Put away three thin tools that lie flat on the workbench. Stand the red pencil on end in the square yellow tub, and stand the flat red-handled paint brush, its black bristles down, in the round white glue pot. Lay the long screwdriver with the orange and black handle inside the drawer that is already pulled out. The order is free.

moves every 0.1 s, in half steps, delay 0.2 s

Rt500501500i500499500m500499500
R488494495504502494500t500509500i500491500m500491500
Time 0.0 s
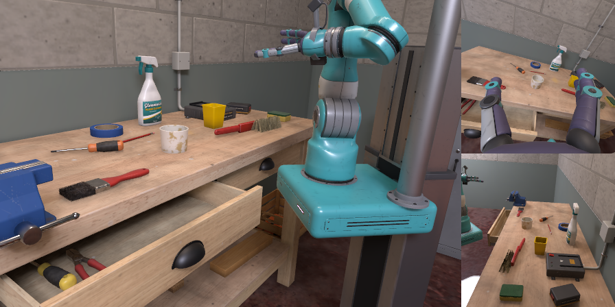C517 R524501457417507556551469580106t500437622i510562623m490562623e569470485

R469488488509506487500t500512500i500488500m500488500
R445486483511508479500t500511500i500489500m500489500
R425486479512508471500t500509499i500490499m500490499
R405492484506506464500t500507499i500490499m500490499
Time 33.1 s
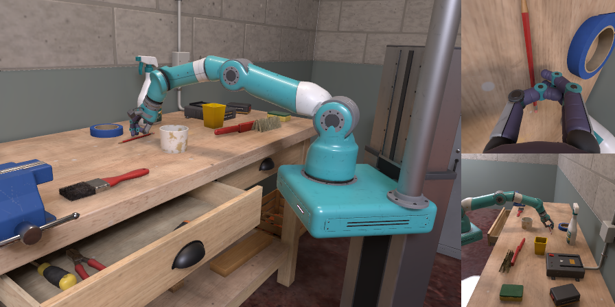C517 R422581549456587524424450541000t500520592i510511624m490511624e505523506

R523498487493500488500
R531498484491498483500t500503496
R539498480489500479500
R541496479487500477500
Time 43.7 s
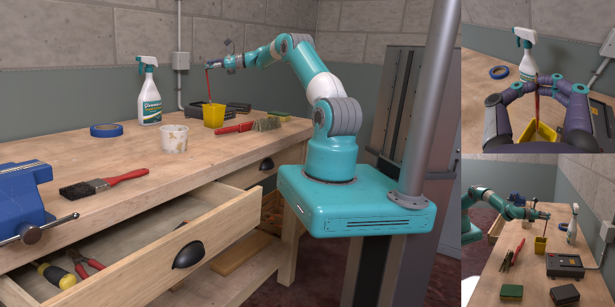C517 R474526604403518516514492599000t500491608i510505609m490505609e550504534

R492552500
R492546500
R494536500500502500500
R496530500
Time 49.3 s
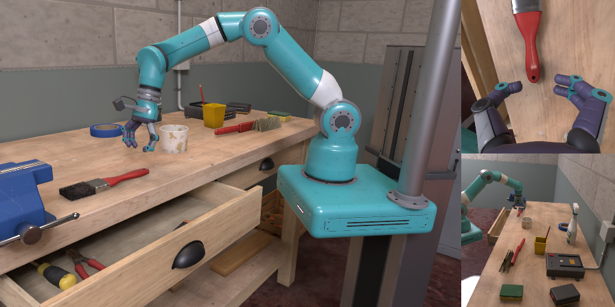C517 R444569462484596479422500563042t500471608i510528609m490528610e516493474

hold
hold
hold
R498516500
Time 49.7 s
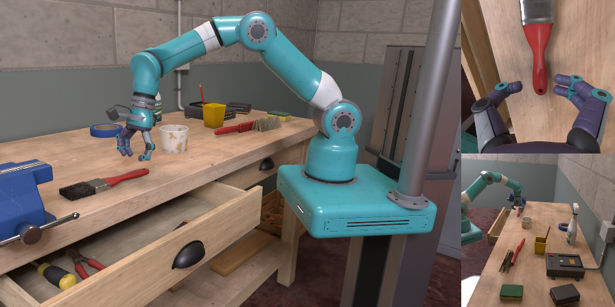C517 R443572457485597481421500561042t500471608i510528609m490528610e514495471

R496534500
R494540500
R496538500
R498534498
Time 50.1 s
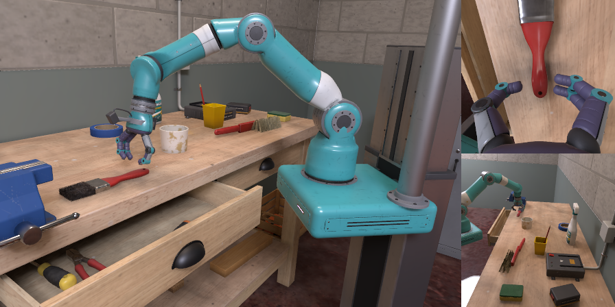C517 R443575457485597481421500561042t500471608i510528609m490528610e513496471

R498528498498500500500
R498522498
R498516500
hold
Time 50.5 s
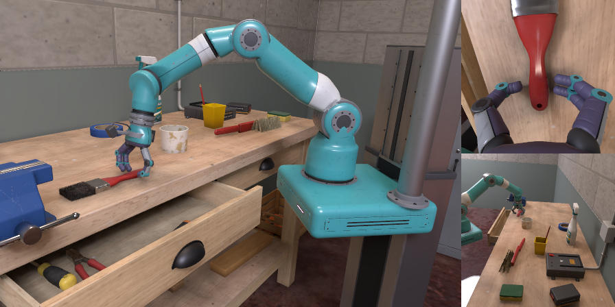C517 R442583456485597480421500561042t500471608i510528609m490528610e510499471

hold
R502506498500500498500
Rm500501502
hold
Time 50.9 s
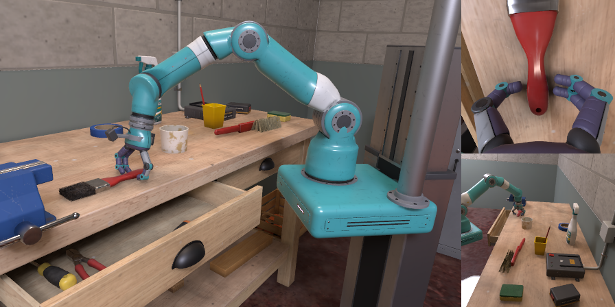C517 R442584456484597481421500561042t500471608i510528609m490527608e509500471

Rt500506500i500496500m500497502
Ri500495500m500496502
hold
Ri500495500m500496501
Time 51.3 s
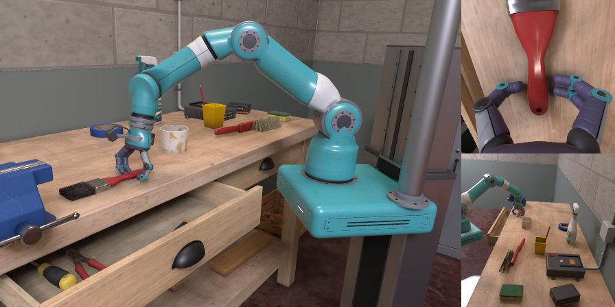C517 R442584456485597481421500561039t500474608i510526609m490527608e509500471

Ri500495500m500496501
Rt500501500i500495500m500496501
Rt500502499i500495500
Rt500503500i500495501m500496502
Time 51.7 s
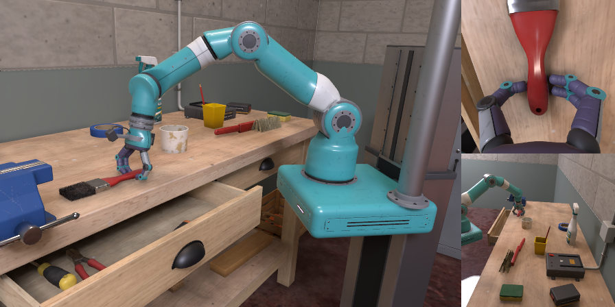C517 R442584456485597481421500561031t500477608i510521609m490525608e509500471

Ri500495500
Rt500498500i500501500m500496502
Ri500501499m500496501
Rm500496501
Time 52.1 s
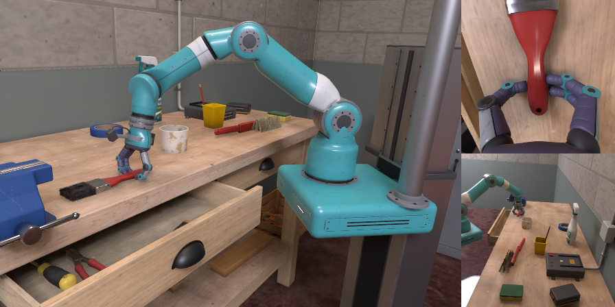C517 R442584456485597481421500561026t500479609i510517610m490522608e509500471

hold
Rm500496502
hold
Rt500506498i500497499m500499500
Rt500513495i500492497m500495498
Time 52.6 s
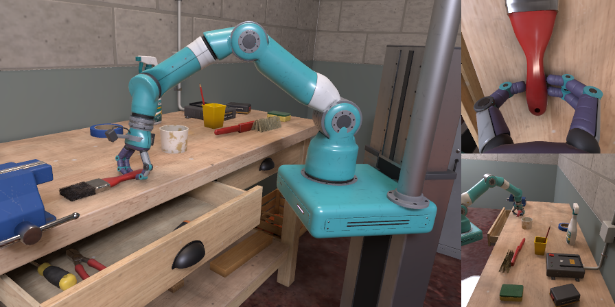C517 R442584456485597481421500561028t500476608i510518609m490518608e509500471

Rt500518491i500488494m500490496
R500502500t500517492i500488494m500488496
R500496500i500487494m500487495
R500488500m500486495
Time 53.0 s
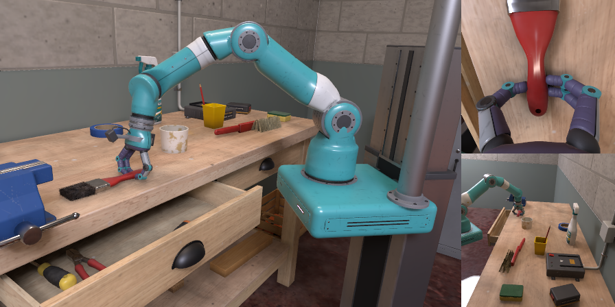C517 R442584456485597481421500561023t500480607i510516608m490518607e509500471

R500476500t500514493i500488494m500487495
R500468500t500510495i500490496m500490497
R502460502i500490495
R502458502t500512494i500489495m500489496
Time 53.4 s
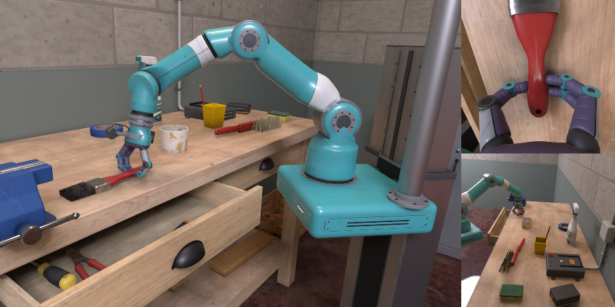C517 R442582456485597481421500561022t500481608i510516609m490518607e510499471

R500472502t500514493i500488493m500487495
Rt500515491i500486492m500486493
hold
hold
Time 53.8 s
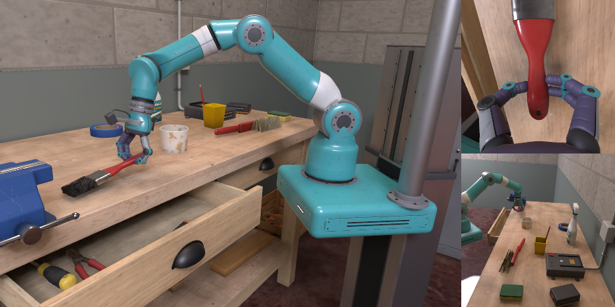C517 R442574457485597481421500561022t500481608i510516609m490518608e512496471

R503478516510492505500
R508454537519484509500
R511436553529478510500
R512426565537476510500
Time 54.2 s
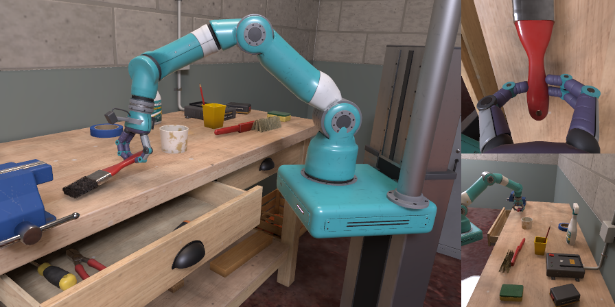C517 R442573458485597483420498559022t500481608i510516609m490518608e513495471

R513420575543474511500
R515418581547472511500
R515418585552472509500
R515420589554472505500
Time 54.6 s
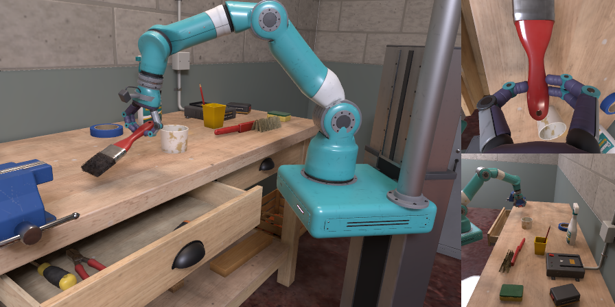C517 R445557472477597505412477541022t500481608i510516609m490518608e522487472

R514422591554474503500
R516422591552474501500
R516420591552476499500
R515422589554478497500
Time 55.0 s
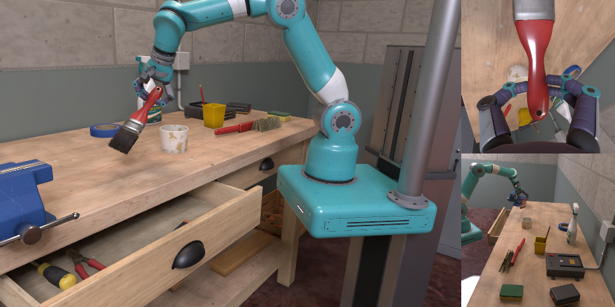C517 R448540492468588535408463510022t500481608i510516609m490518608e531480474

R513430585555478493500
R511442581553480491500
R510462571549482487500
R506484561543484485500
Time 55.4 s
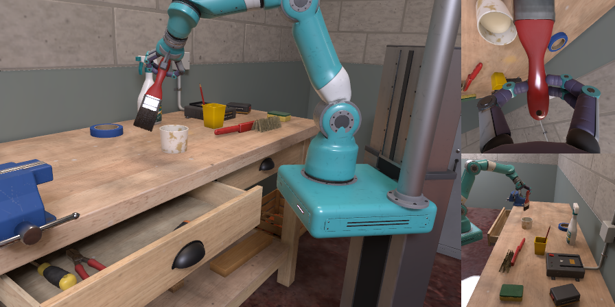C517 R451523512461570560408467479022t500481608i510516609m490518608e538476476

R501500548535486484500
R502512538527488486500
R502516526521490487500t500512495i500489494m500489495
R501514518517490489500t500510496i500490495m500490496
